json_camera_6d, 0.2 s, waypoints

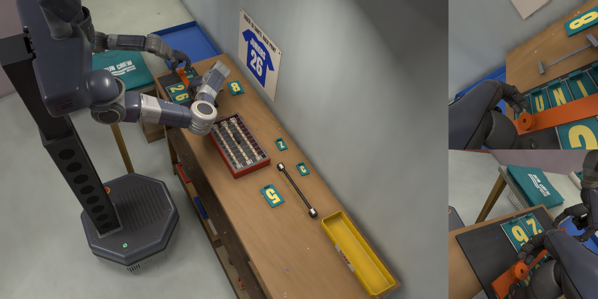R -118 -229 1670, 0 60 80, -80 -48 36, 38, tips 15 20 124, 24 73 125, 6 73 125, -10 40 66, -21 39 59. L -206 -373 1779, -1 60 80, -76 52 -39, 44, tips 15 -17 124, 24 -76 125, 6 -76 125, -10 -40 66, -21 -39 60. Base. Camera 1243, 0 -60 -80
{"right": {"position": [-0.118, -0.229, 1.670], "rotation": [-0.596, 0.643, -0.481, -0.803, -0.476, 0.359], "gripper": 0.038, "thumb": [0.015, 0.020, 0.124], "index": [0.024, 0.073, 0.125], "middle": [0.006, 0.073, 0.125], "ring": [-0.010, 0.040, 0.066], "little": [-0.021, 0.039, 0.059]}, "left": {"position": [-0.206, -0.373, 1.779], "rotation": [0.647, 0.612, -0.454, -0.762, 0.516, -0.391], "gripper": 0.044, "thumb": [0.015, -0.017, 0.124], "index": [0.024, -0.076, 0.125], "middle": [0.006, -0.076, 0.125], "ring": [-0.010, -0.040, 0.066], "little": [-0.021, -0.039, 0.060]}, "base": [0.000, 0.000, 0.000]}

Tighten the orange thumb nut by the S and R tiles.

{"right": {"position": [-0.117, -0.229, 1.670], "rotation": [-0.622, 0.626, -0.470, -0.783, -0.496, 0.374], "gripper": 0.031, "thumb": [0.015, 0.024, 0.124], "index": [0.024, 0.070, 0.125], "middle": [0.006, 0.069, 0.125], "ring": [-0.010, 0.040, 0.065], "little": [-0.021, 0.039, 0.059]}, "left": {"position": [-0.205, -0.373, 1.778], "rotation": [0.623, 0.628, -0.466, -0.782, 0.496, -0.377], "gripper": 0.036, "thumb": [0.015, -0.020, 0.124], "index": [0.024, -0.071, 0.125], "middle": [0.006, -0.071, 0.125], "ring": [-0.010, -0.040, 0.067], "little": [-0.021, -0.039, 0.060]}, "base": [0.000, 0.000, 0.000]}
